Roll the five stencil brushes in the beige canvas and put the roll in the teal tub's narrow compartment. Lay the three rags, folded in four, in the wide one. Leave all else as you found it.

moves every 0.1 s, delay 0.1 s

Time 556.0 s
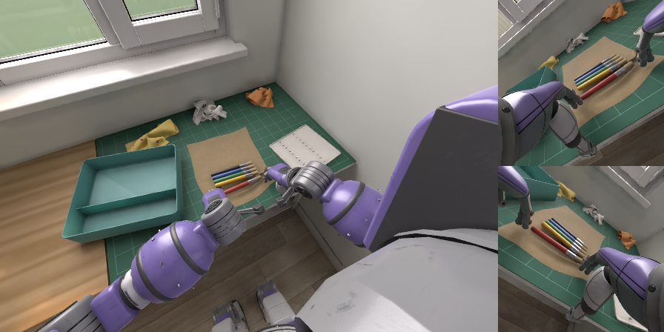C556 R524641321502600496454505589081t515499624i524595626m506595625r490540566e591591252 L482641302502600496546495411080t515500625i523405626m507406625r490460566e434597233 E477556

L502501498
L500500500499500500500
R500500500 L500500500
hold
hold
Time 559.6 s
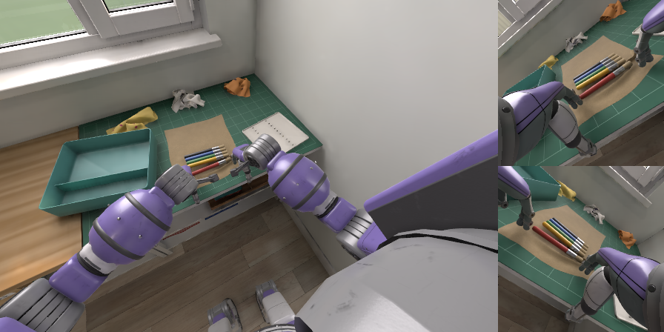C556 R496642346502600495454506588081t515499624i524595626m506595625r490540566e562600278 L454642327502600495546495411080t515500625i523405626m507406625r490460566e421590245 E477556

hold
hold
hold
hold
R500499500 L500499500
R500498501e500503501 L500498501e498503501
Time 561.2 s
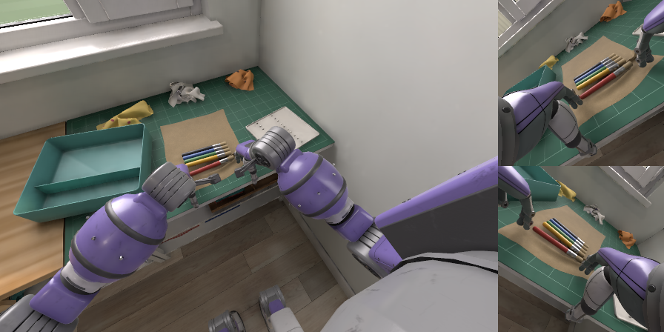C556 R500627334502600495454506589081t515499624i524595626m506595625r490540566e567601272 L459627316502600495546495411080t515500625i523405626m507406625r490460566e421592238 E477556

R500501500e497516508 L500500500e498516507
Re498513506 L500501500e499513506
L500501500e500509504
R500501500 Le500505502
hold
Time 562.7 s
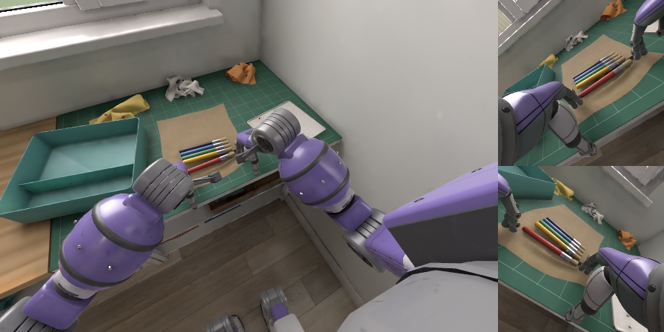C557 R500617337502600495455506589081t515499624i524595626m506595625r490540566e563598275 L459618312502600495545495411080t515500625i523405626m507406625r490460566e420589239 E477556

R500507500 L501506500
R500507500 L500505500
R500505500 L500504500
R500504500 L500503500
L500503500
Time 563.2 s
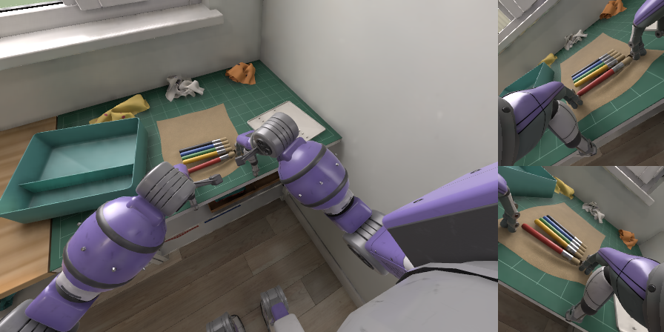C557 R500619338502600495455505589080t515499624i524595626m506595625r490540566e563598274 L459620312502600495545495411080t515500625i523405626m507406625r490460566e420590238 E477556

hold
Li501501500
Lm499499501
R501503499m500500501
R501503498 L500503499i500500499
R502503496500500500500 L500503499500500500500
R504504493 L500503498
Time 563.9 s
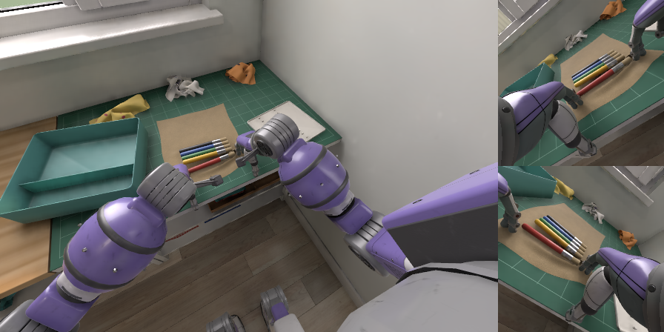C556 R500619337502600496455504589081t515499624i524595626m506595625r490540566e563598274 L459620312502600496545496411079t515500625i524406625m506406625r490460566e420590238 E477556

R505504490500500500500m500498500 L500503498500500500500m500499501
R505504489500500500500m500495500 L500504497501500500500i500500501
R505504488501500500500m500493500 L501504497501500501500
R505503489501500501500m500491501 L501504497501500501500
R505503489m500491501 L501504497
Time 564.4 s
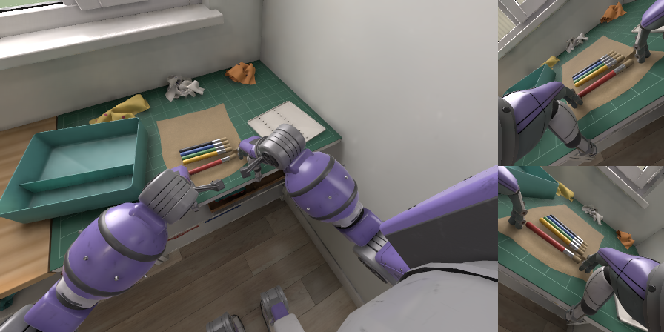C557 R502620333501600500455500589082t515499624i524595626m506599625r490540566e567599269 L459620311500600499545500411081t515500625i524406626m507404625r490460566e420590236 E477556

R505504490502500501500m500492501 L502505496502500501500
R505506491504500502500 L503506494504500502500m499502501
R505506492505500503500m500492500 L503506492505500503500m499503501
R504506492506500503500 L504506491506500503500m499506501
R504507492506500503500m500491500 L504506491506500503500m499508500
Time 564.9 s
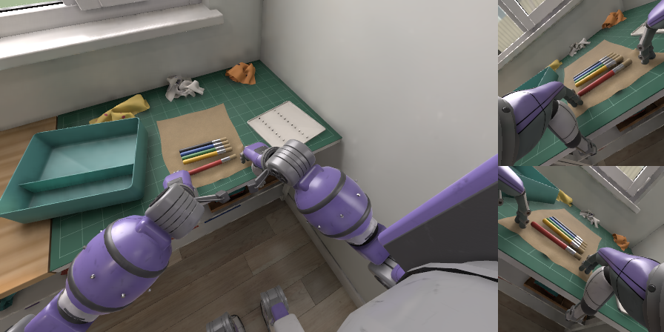C557 R504621329496600508455491589081t515499624i524595626m506596625r490540566e572599261 L460621310496600508545509411082t515500625i524406626m506400626r490460566e420591233 E477556

R504506492506500503500 L504506491506500503500m500509500
R504506492506501503500m500492500 L504506492506500504500m500510500
R504506493506501504500 L504506492506500504500m500509500
R503506493506500504500 L504506492506500503500i500501500m500509500e499502492
R503506494506500503500 L504506493507500503500e499501492
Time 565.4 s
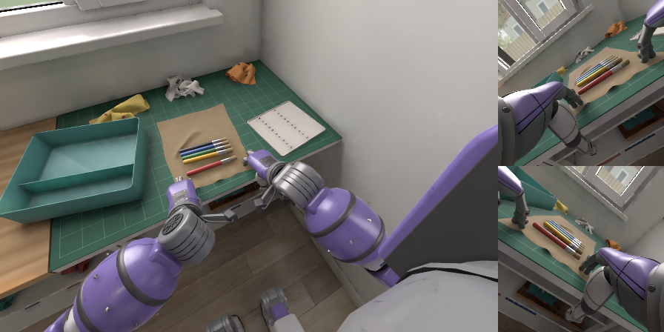C557 R505623327489597520456477587080t515499624i524595626m507594625r490540566e577598250 L462623306489597520544523413081t515500625i524405626m506404625r490460566e420593227 E477556

R503506494506500503500 L503506493506500503500
R503506494506500504500 L503506493506500503500i500502500m500508500
R503507494507500504500 L503506494506500503500m500508500
R503507494507500503500 L503506494507500504500
R503506494506500503500 L503506493506500504500m500509500
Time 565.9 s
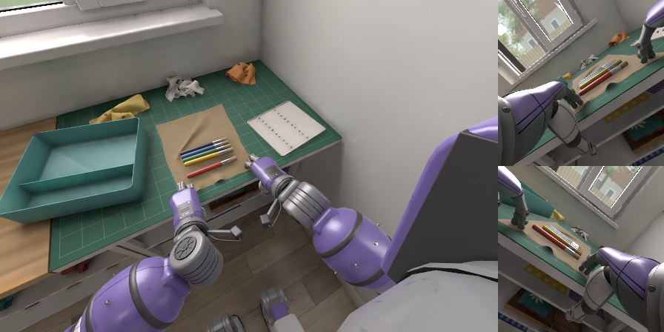C557 R506625325483593533458463583080t515499624i524595626m507594625r490540566e580596239 L463625304484593533542537417080t515500625i524406625m506405625r490460566e420594222 E477556

R503506493506501504500i500499500 L504506493506500503500
R504506493506501504500 L503506493506500503500
R504506493507500503500m499494501 L503506493507500503500
R503506494507500503500 L503506493507500504500
R503506494506500504500 L503506494507500504500
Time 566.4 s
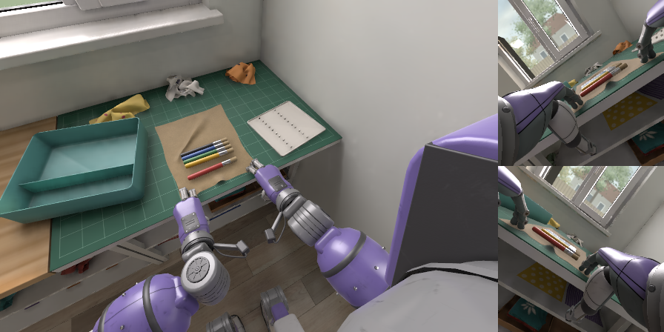C557 R507626322477587545460450577080t515499624i524595626m506594626r490540566e579594229 L464626302478587545539550423079t515500625i524406625m506406625r490460566e421595218 E477556

R503506494506500504500m500494500 L503506494506500503500
R503506494506500503500 L503506494506500503500i499501500
R503505495505501502500m500494499 L503505495505500503500m500506500
R502504496504501502500 L503504496503500502500
R501503498 L502503497m500506499e500500501
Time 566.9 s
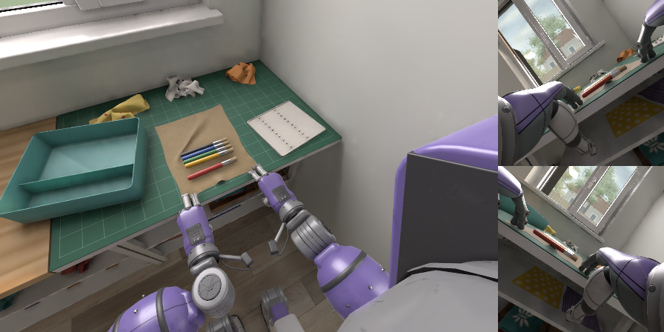C557 R508628320473580554464439571079t515499624i524594626m506593626r490540566e574592218 L465628300472579554536561429079t515500625i523406625m506406625r490460566e423596215 E477556

R501502499500500500500 L501502498500500500500
Rm500496500
Li501501500m500505500
Rm500496500
R500500500m500497500 L500501500m500504500
R500498500 L500499500
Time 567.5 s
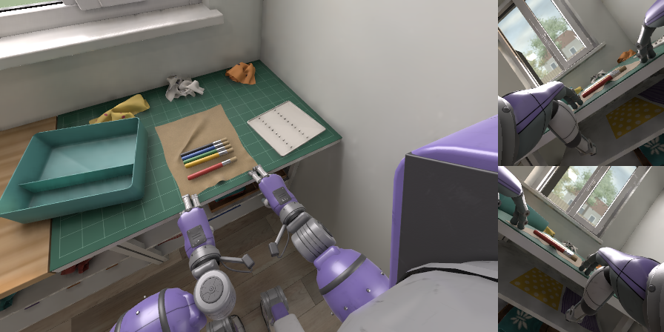C557 R508628320472579555464438570079t515499624i524594626m506593625r490540566e572592217 L465628299472579555535562430079t515500625i524406625m506407625r490460566e423596215 E477556

R499496502 L499496501
R499495504m501499500 L498495502m500503500
R497496508m500502500 L496496504i500499500m500499500
R496498510m500504500 L495499506m500496500
R495500511 L495500506m500495500
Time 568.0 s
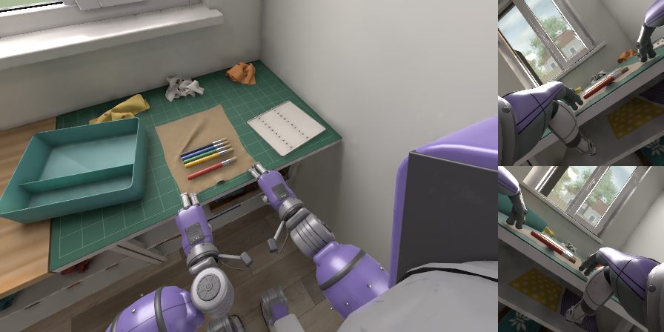C557 R507626322472579555464439570079t515499624i524594626m506592625r490540566e573593219 L464626301472579555535561429077t515500625i524406625m506410625r490460566e422596216 E477556

R496502509 L496501505
R498504505 L498503503
R499505501 L499505501
R499504500 L500505500
R499504499 L501505500
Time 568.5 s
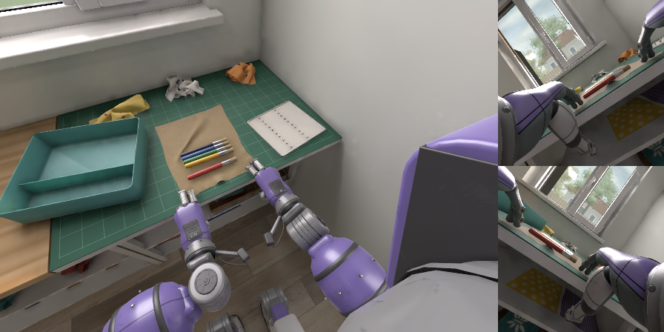C557 R506628325472579555464439570080t515499624i524594626m506594625r490540566e572595222 L462628302472579555536561429080t515500625i524406625m506406625r490460566e422596216 E477556

R499503499 L503503501
R498503498 L503502501
R497502498 L503502501m500501501
R497502498i500498500 L504502501i500502501
R497502498m501498500 L504501501m501502501
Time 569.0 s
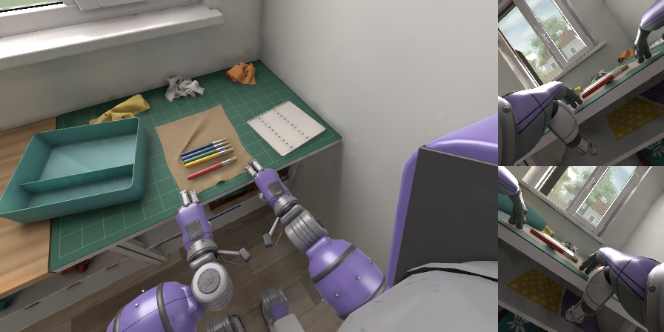C557 R505628325472579555465438570081t515499624i524596625m506595625r490540566e570595221 L463628303472579555536562430081t515500625i524404625m506404625r490460566e423596217 E477556

R497502498i500497500 L504501501i500503501m501503501
R496502497 L504502501
R496502497 L504502501i501504500m500503500
R497502497 Lm500504500
Rm501497501 L503502500
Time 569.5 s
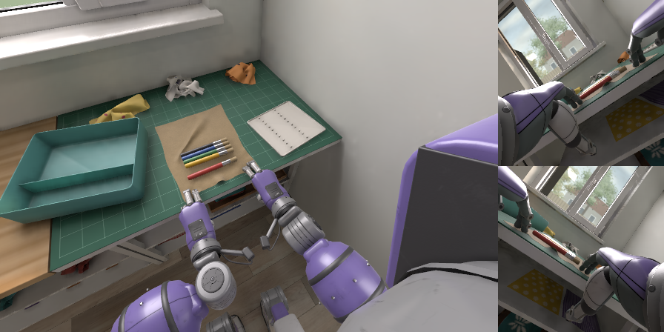C557 R503628324472579555465438570081t515499624i523595625m506595625r490540566e569595221 L465628303472578555536562430081t515500625i524405625m506404626r490460566e424597217 E477556

Ri501497501 L502502500i500504501m501504500
hold
Rm500497500 Lm501505500
hold
R499502499t500503500i501496500 L501502500
R499501499t500509500i500492500m500492500 L501500499
R500499498t500512500i500488500m500488500 L501498499m501505500e497499503
R501496498t500505500m500488500 L500496498i501503500
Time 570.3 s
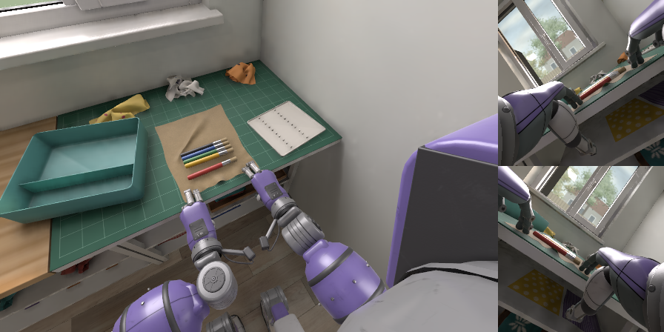C557 R503628323472578555465438570076t515503624i524593625m507594625r490540566e568595220 L465628303472578555536562430080t515500625i524406626m506405625r490460566e425597217 E477556

R501494497t500504500i500494500m500495500 L498493498
R498492497499499499500t500503500i500495500m500495500 L495492496500501500500i500499500m499499500
R494490498498498499500i500499500m500498499 L492493493i499497500m499497500
R489489499497497498500t501511499i500495500m500494499r500500498e511502516 L488495490500502500500
R487489499497497498500t500501500i500499500m500499500r500500501e510503520 L485495488500503500500m500498500
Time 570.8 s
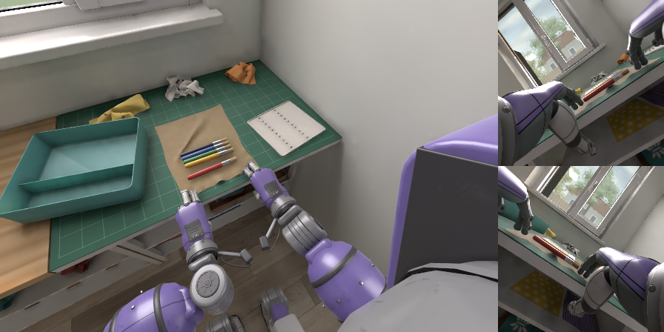C557 R502624322472580554463440571057t515511624i524583625m507584625r490540566e571594221 L464625301473579555535562429078t515500625i524407626m506408625r490460566e421595216 E477556

R485489499496497498500t500498500i500499500r500500501e507504520 L484496487500504500500
R485489499496497498500m500501500 L484496488500503500500m500499500
R485490498497497498500 L484497489500503500500
R485491497497497499500 L484497489500504500500
R485492496497497499500 L485498490500505500500
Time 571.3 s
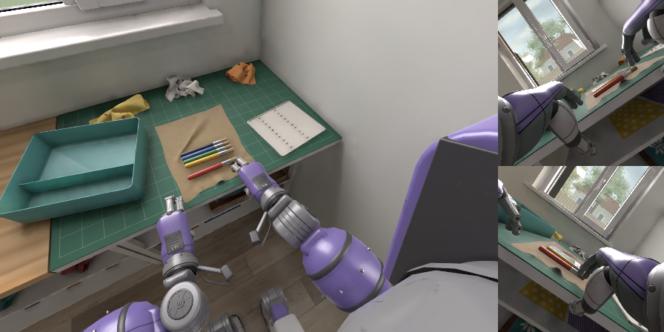C557 R495619321473584547457446572055t515512624i524581625m507582625r490540566e574597231 L456622295476579556531561427079t515500625i523406626m506406625r490460566e411589209 E477556

R485493495498498498500 L485498491500505500500
R486494495498498498500 L485498492500504500500e481482492
R486494496498498499500 L487498492500504500500
R487496499 L490499494500503500500
R488499502 L493499496500502500500
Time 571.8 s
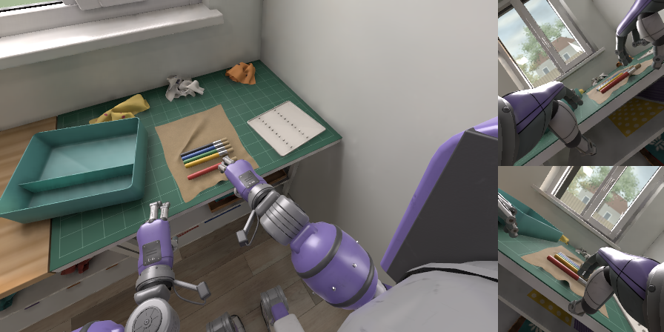C557 R487615319473586542453450573055t515512624i524581625m507582625r490540566e570599236 L448621291480579558525561425079t515500625i523406626m506406625r490460566e401580204 E477556

R489501504 L495500498500502500500
R489501505 L495500499500502500500
R489501505e491503509 L495500499500502500500
R490501504e495503512 L496500498500502500500
R492501504e498502512 L497500498500502500500
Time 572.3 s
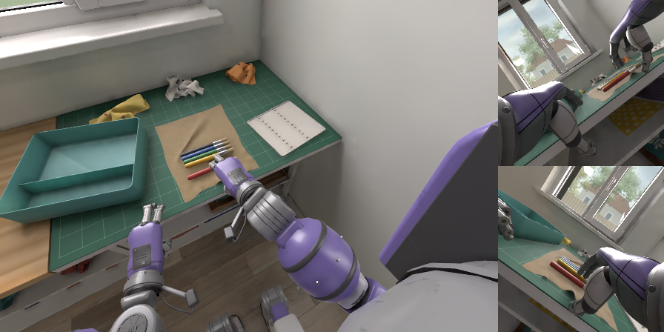C557 R481615321473587542453450573055t515512624i524581625m507582625r490540566e564601238 L445621289483579559522561424079t515500625i523406626m506406625r490460566e398576202 E477556

R494501503e499501510 L498500499
Re500500506
hold
hold
hold
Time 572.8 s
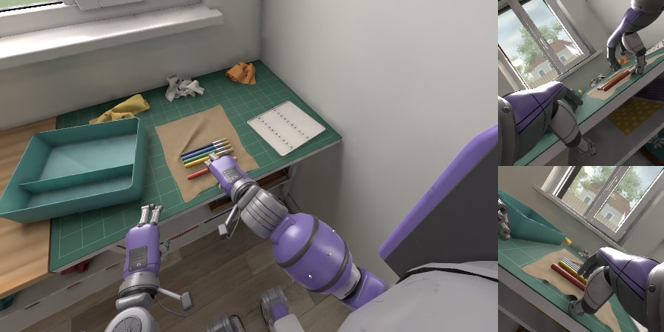C557 R478615322473587542453450573055t515512624i524581625m507582625r490540566e564602242 L444621289484579559520561424079t515500625i523406626m506406625r490460566e397575201 E477556

hold
R499501501
R498501502
R498501503
R498501504
R498502504
R498502503
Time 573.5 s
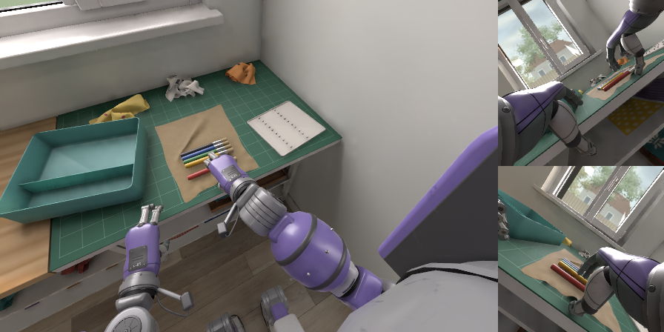C557 R478616323473587542453450573055t515511624i524581625m507582625r490540566e563602244 L444621289484579559520561424079t515500625i523406626m506406625r490460566e397575201 E477556

R499502502
hold
hold
hold
Rt500506500i500494500m500495500
Rt500512500i500489500m500489500
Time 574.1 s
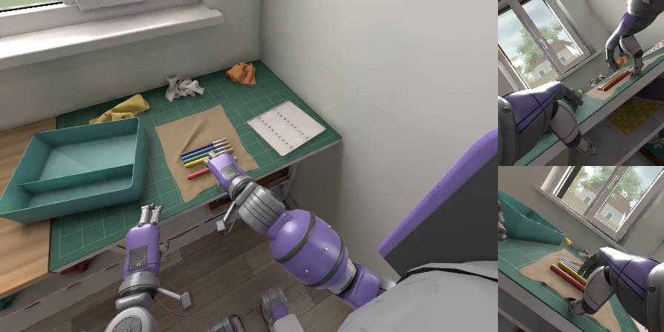C557 R477616324473587542453450573055t515512624i524581625m507582625r490540566e563602244 L444621289484579559520561424079t515500625i523406626m506406625r490460566e397575201 E477556

Rt500512500i500488500m500488500
Rt500501500i500499500m500499500
R500500500t501508498i500496499m500497499r500500499
Rt500500501i500497500m500498500r500499500
Rt500503500m500496500
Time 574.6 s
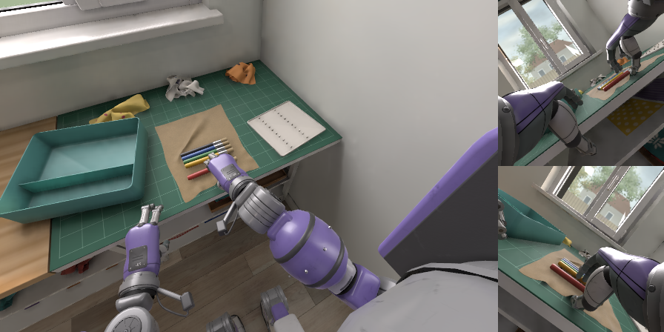C557 R477616324473587542453450573032t515524624i524570625m507572625r490540566e563602244 L444621289484579559520561424079t515500625i523406626m506406625r490460566e397575201 E477556

Ri500500501m500499501
Rt501513497i499494499m499494499r500501498
Rt500501500i500499500m500498500r500501500
Rt500505499i500496499m500497499r500501500
Rt499496501i501502500m500501500r500500501
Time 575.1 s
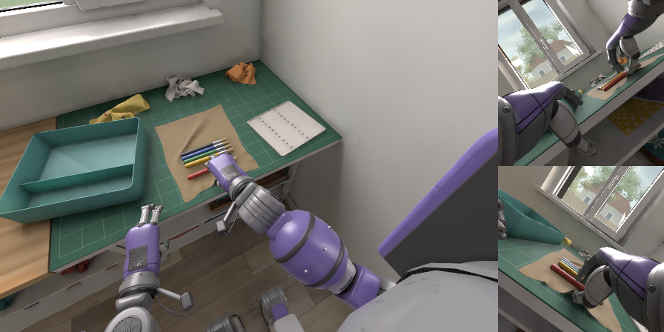C557 R477616324473587542453450573021t516530623i523565625m506566625r490541565e563602244 L444621289484579559520561424079t515500625i523406626m506406625r490460566e397575201 E477556

Ri500502500m500501501
Rt500497501
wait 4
R500500499
R501500498
R501500497
R502501498
R501501498
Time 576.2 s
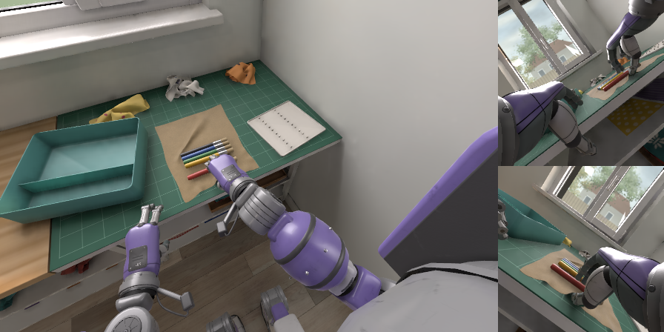C557 R478616323473587542453450573026t515527624i523567625m506567626r490540566e563602243 L444621289484579559520561424079t515500625i523406626m506406625r490460566e397575201 E477556

R501502498
R500502499
R500503499
R500503500
hold
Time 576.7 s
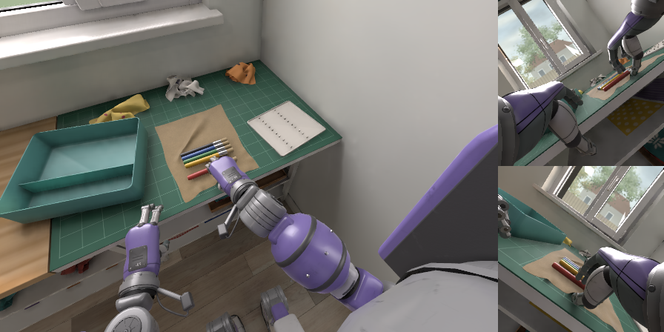C557 R478617323473586542453450572026t515527624i523567625m506567626r490540566e563602242 L444621289484579559520561424079t515500625i523406626m506406625r490460566e397575201 E477556

R501502500
hold
hold
R500501500t499498500
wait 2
Rt499497501
R499500501
R499500503
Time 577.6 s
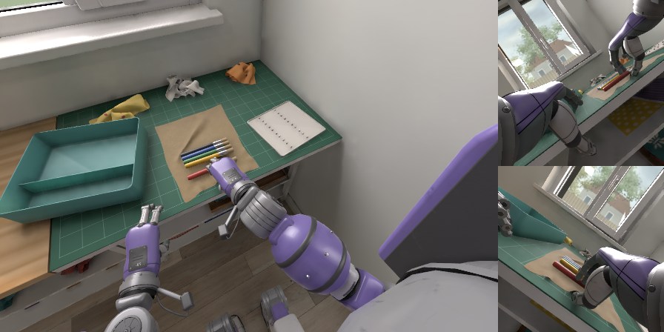C557 R478618322473587542453450573025t515528624i523567625m506567626r490540566e563602242 L444621289484579559520561424079t515500625i523406626m506406625r490460566e397575201 E477556

R498501504t499497501
R498502504501500501500
R498502504
R498502505
R498502506501500500500
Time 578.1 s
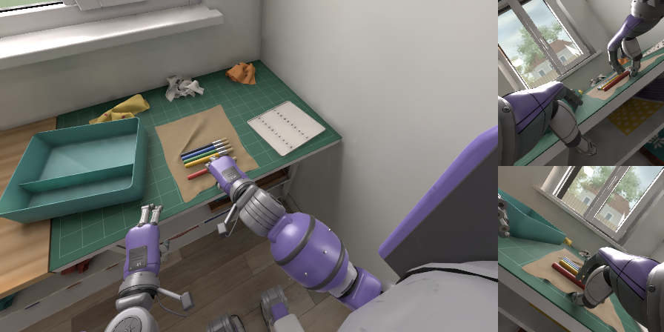C556 R477617324472586542453449572026t515526625i523567625m506567626r490540566e563602243 L444621289484579559520561424079t515500625i523406626m506406625r490460566e397575201 E477556

R498502505502500500500
R498502505t499498500
R499502504501501501500
R499503503
hold
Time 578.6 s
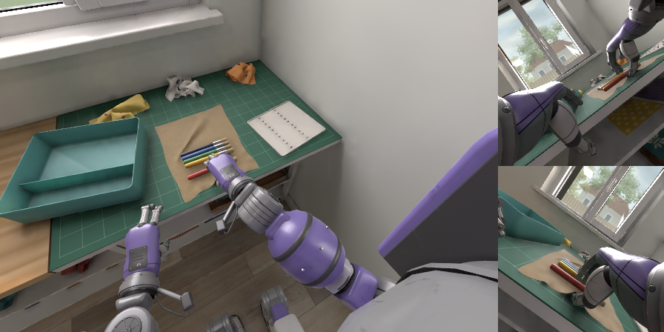C556 R476617326471585544454448572027t515525625i523567625m506567626r490540566e562602244 L444621289484579559520561424079t515500625i523406626m506406625r490460566e397575201 E477556

R500502502t500499500
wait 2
Rt500505500i500496500m500494500
hold
Rt500505500i500496500m500494499
Rt500504500i500496500m500494499
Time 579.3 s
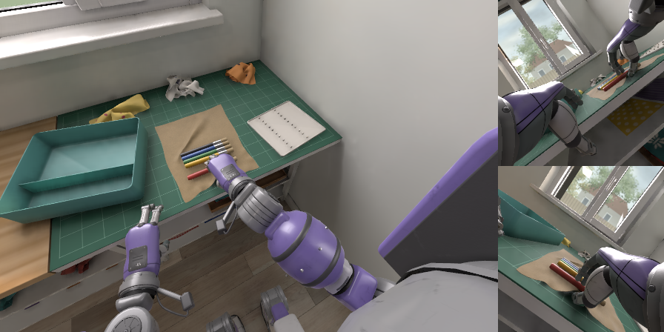C557 R476618326471585544454448572020t515529624i523564625m506563626r490540566e561602244 L444621289484579559520561424079t515500625i523406626m506406625r490460566e397575201 E477556

Rt500504500i500496500m500495500
Rt500504500i500496500m500496500
Rt500504500i500496500m500495500
Rt500504500i500496500m500495500
Rt500505500i500495500m500495500
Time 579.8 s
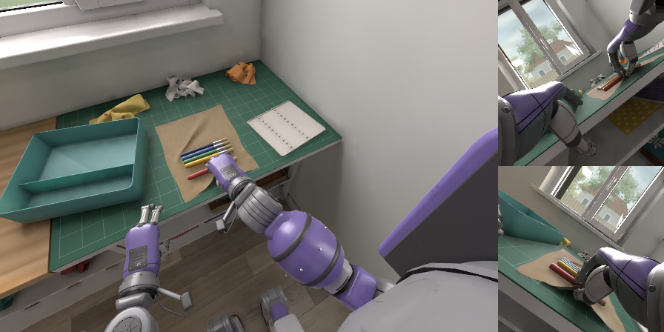C557 R476618326471585544454447572007t515535624i524559625m506556625r490540566e561602244 L444621289484579559520561424079t515500625i523406626m506406625r490460566e397575201 E477556

Rt500505500i500495500m500495500
Rt500505500i500495500m500495500
Rt500506500i500495500m500495500
Rt500508499i500494499
Rt500505499m499497498
